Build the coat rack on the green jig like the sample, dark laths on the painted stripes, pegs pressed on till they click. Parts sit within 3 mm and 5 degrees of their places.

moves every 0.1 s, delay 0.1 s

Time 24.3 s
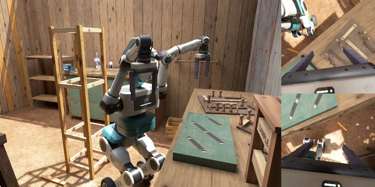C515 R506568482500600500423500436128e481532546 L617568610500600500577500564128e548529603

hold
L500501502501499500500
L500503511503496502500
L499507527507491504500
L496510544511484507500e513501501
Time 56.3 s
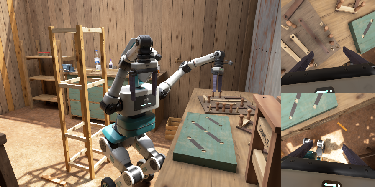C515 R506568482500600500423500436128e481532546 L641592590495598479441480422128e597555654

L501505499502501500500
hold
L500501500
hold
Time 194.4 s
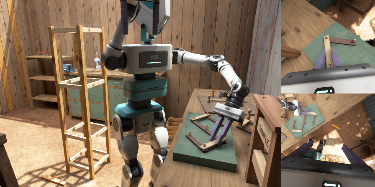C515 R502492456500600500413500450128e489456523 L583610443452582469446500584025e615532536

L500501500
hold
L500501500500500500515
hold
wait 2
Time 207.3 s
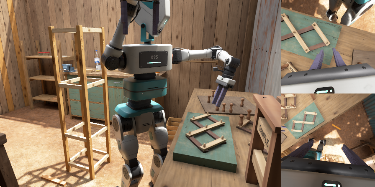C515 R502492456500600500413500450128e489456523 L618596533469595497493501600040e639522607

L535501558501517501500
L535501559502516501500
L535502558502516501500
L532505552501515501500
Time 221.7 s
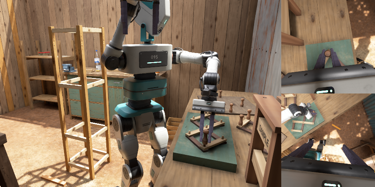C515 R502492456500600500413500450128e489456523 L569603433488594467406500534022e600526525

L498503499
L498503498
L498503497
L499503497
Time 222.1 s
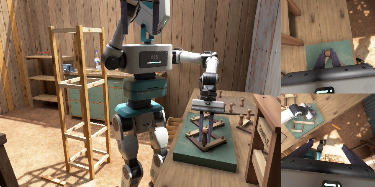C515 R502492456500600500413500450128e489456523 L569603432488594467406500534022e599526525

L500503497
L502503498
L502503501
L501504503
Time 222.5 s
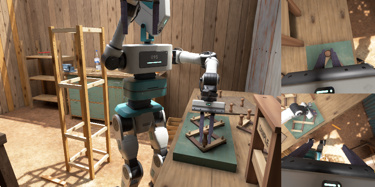C515 R502492456500600500413500450128e489456523 L569603431489594468406500534022e598527524

L501505503
L501507502
hold
hold
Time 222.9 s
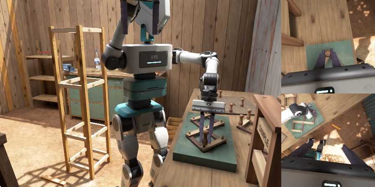C515 R502492456500600500413500450128e489456523 L569603432488594467406500534022e599527525

L501503501
L501500501
L500499502
L499498502
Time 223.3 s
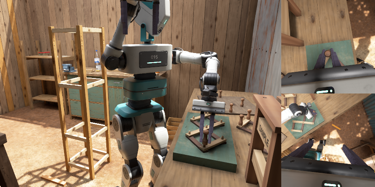C515 R502492456500600500413500450128e489456523 L569603432488594468406500534022e599527525

L500499501
L500502500
L500505500
L500507500
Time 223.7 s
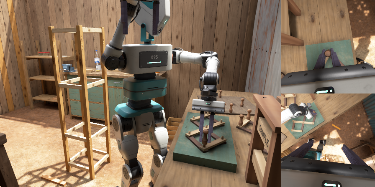C515 R502492456500600500413500450128e489456523 L569603433488594468406500534022e600527525

hold
hold
hold
L500506500
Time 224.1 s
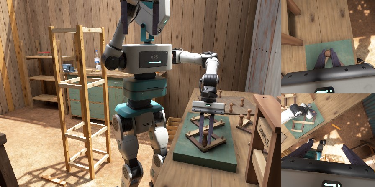C515 R502492456500600500413500450128e489456523 L569605433488594468406500534022e600527525

L500509500
L500513501
L500515502
L501517503e499505499
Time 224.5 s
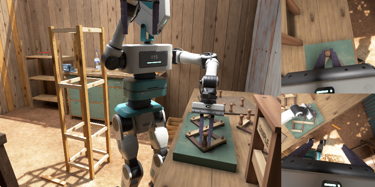C515 R502492457500600500413500450128e489456523 L569606432488594467406500534022e599528525

L501518503e498504499
L501515503
hold
hold
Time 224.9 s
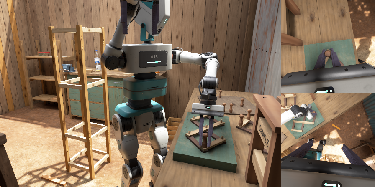C515 R502492457500600500413500450128e489456523 L569607433488593466406500534022e600528525

L501508503
L501502503502501499518
L501501502
L500501501501500500500
hold
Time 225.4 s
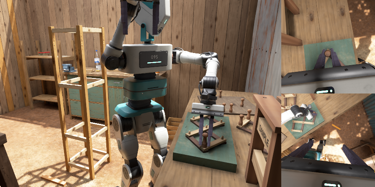C515 R502492456500600500413500450128e489456523 L569607433488594467406500535022e600527525

hold
hold
hold
hold
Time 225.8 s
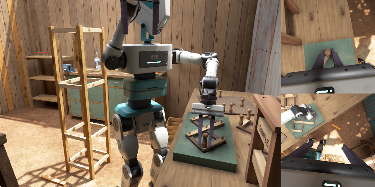C515 R502492456500600500413500450128e489456523 L569607433488594468406500534040e600528525

L500497500
L500485500
L501470500
L503457503500499500500
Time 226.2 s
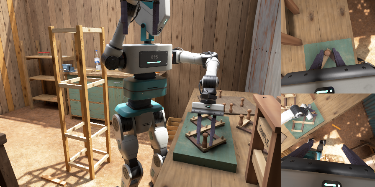C515 R502492456500600500413500450128e489456523 L569605433488594468406500534040e600526525

L506454511501497500500
L517467530502493500500
L529485548502490500500
L535496557502488500500
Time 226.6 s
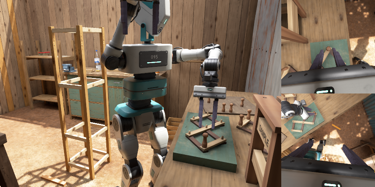C515 R502492456500600500413500450128e489456523 L573588439490594468404500529040e607515530

L534500559503487500500
L534501559503487499500e533486546
L534501559503488499500e530488550
L534501560503487500500e527493552
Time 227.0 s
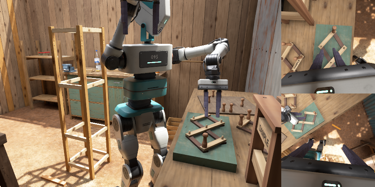C515 R502492456500600500413500450128e489456523 L587586464497595469401500511040e625508550

L534502560504487501500e524498553
L534502559504487500500e520501555
L534502559503487500500e516505558
L535501560503487500500e512510561
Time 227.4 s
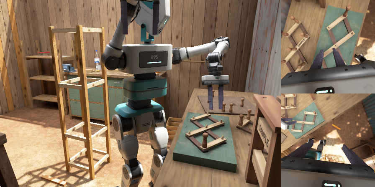C515 R502492456500600500413500450128e489456523 L602586490502596472400500492040e635506574

L535501560504487501500e508514563
L534502560504487501500e503519565
L534502559503487500500
L534502560503487500500
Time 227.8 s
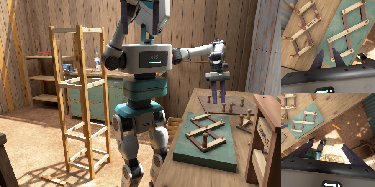C515 R502492456500600500413500450128e489456523 L616586516506597476404499473040e639513602

L535502560503487500500
L535503560504487501500
L534506560504488501500
L534510559503488501500e468538544
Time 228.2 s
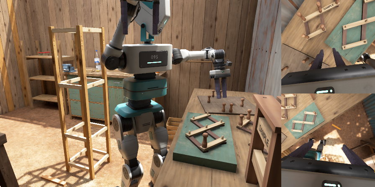C515 R502492456500600500413500450128e489456523 L630587542509598480411499455040e631528630

L533515558503487501500e466537537
L529522551503489500500
L523528541503491500500
L515529526502494500500
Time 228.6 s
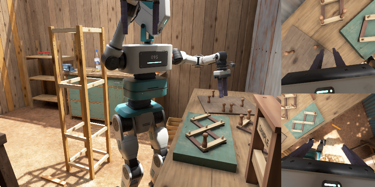C515 R502492456500600500413500450128e489456523 L642592563510598484419499441040e617543647

L508526513e490506507
L503516505
hold
hold
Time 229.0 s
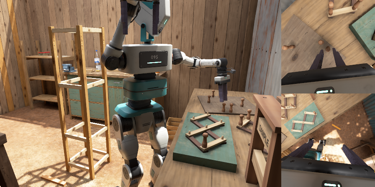C515 R502492456500600500413500450128e489456523 L648603573511598486423500436040e611546651

L500500500
L500503500
L501514499
L503525498
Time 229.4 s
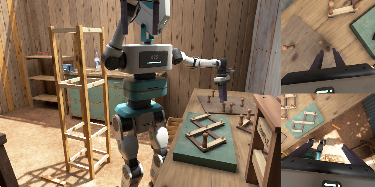C515 R502492456500600500413500450128e489456523 L648605573511598487423500436040e611546651

L503530497
L503529497e506490498
L502523498e507488497
L501516498e506491497
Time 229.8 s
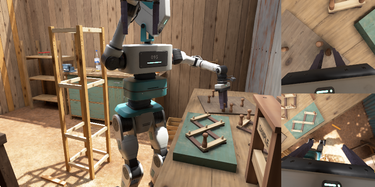C515 R502492456500600500413500450128e489456523 L649616572511599487423500436040e613543650

L501508499
hold
L500500500
L500500500500500500460
hold
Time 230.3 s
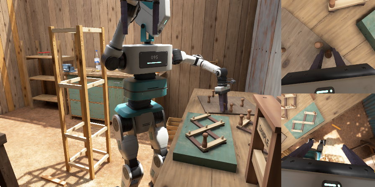C515 R502492456500600500413500450128e489457523 L649620571511598487423500436040e615540649

hold
hold
hold
hold
hold
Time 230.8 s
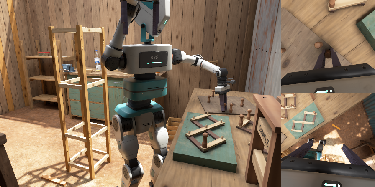C515 R502492456500600500413500450128e489457523 L649620571511598487423500436022e615540649

hold
L500487500
L500472499
L499460499
L497454497e501502498
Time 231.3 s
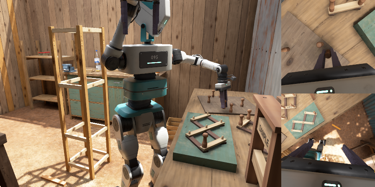C515 R502492456500600500413500450128e489457523 L649612571511598486423500436022e614540650

L487458483500503500500e511498489
L475467467500506500500e523489478
L466481457501508500500e530482471
L463492453500509501500e532476463
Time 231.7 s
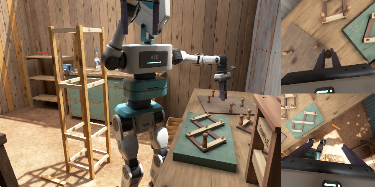C515 R502492456500600500413500450128e489456523 L642596561511598486420501441022e619539646

L461498451499510501500
L460500451499510501500
L459500452499510501500
L459500452499510501500e520471439
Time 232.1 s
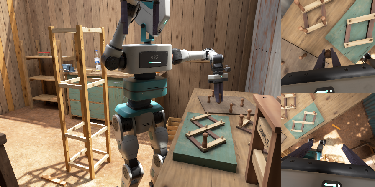C515 R502492456500600500413500450128e489456523 L625595540509599485412501453022e632527627

L458501452499509501500e514471434
L458501452499509500500e507474431
L458500452499510500500e500480431
L458500452499510501500e494484434
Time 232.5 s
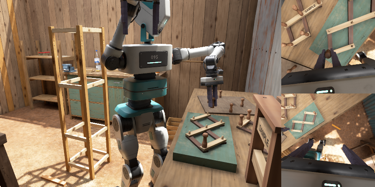C515 R502492456500600500413500450128e489456523 L607595520507599484406501466022e639514598

L458500452499509501500
L457500453499509501500
L456500454499510501500
L456500454499510501500e474498445
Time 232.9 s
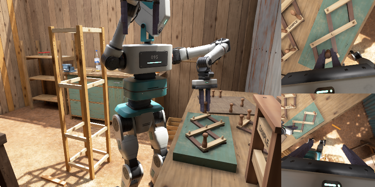C515 R502492456500600500413500450128e489456523 L589595500504599484402501479022e634509569

L457500454499510500500e470499448
L457500456499509500500e468502453
L461501461499508501500e469504461
L467503466499507501500
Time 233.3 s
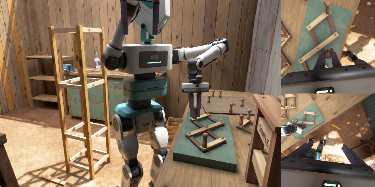C515 R502492456500600500413500450128e489456523 L570595481502599484400501493022e621509546

L478509476499505500500
L488514487499503500500
L496511494
hold
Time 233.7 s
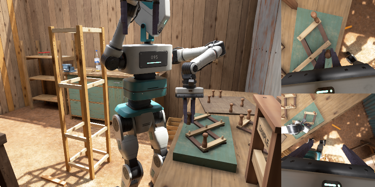C515 R502492456500600500413500450128e489456523 L561599472500599483400500500022e612512535

hold
hold
L500500493
L500501485
L500503482
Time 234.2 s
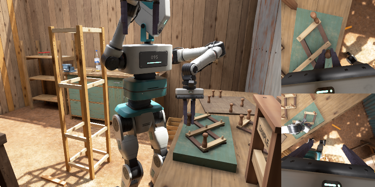C515 R502492456500600500413500450128e489456523 L561600471500599483400500500022e612513534

L499504483
L500505488
L500506494
L500507498
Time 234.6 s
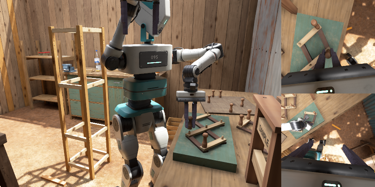C515 R502492456500600500413500450128e489456523 L561601464500599483400500500022e608516531

L500507500
L500507500
L500507500
L500505500
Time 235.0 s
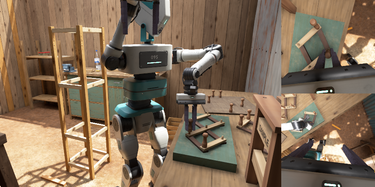C515 R502492456500600500413500450128e489456523 L561604463500599483400500500022e607517530

L500502500
hold
hold
L500504500
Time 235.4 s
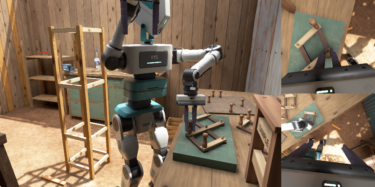C515 R502492456500600500413500450128e489456523 L561605463500599483400500500022e607518530

L500508500
L500511501
L500512501
L500512501
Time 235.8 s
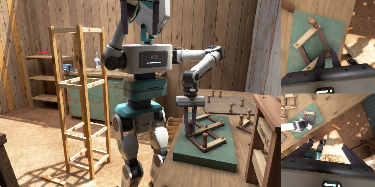C515 R502492456500600500413500450128e489456523 L561607463500598483400500500022e607519530

L501511502
hold
L501512502
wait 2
L501506502
L501501502501500500518
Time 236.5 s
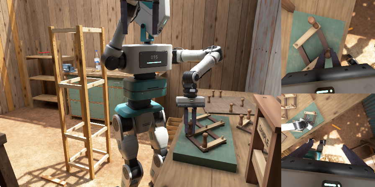C515 R502492457500600500413500450128e489456523 L561608463500598482400500500022e607519530

L500500502
hold
hold
hold
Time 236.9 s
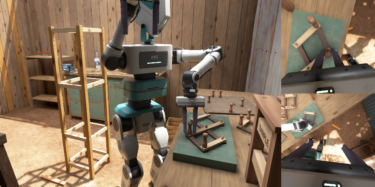C515 R502492456500600500413500450128e489457523 L561608464500598482400500500040e608519530

hold
L500497500
L500485500
L501471500
L504458503
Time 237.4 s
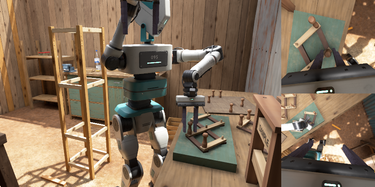C515 R502492456500600500413500450128e489456523 L561605464500598482400500500040e608518531

L509454509500498500500
L523467525500495500500e523476526
L538484541500492500500
L545495549499491500500
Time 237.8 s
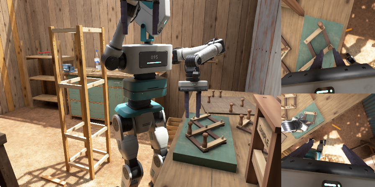C515 R502492456500600500413500450128e489456523 L566588469501598482400500496040e613508537

L546500550499491500500
L546502550500491500500
L546501550500490500500e529502560
L546501551500490500500e523504563
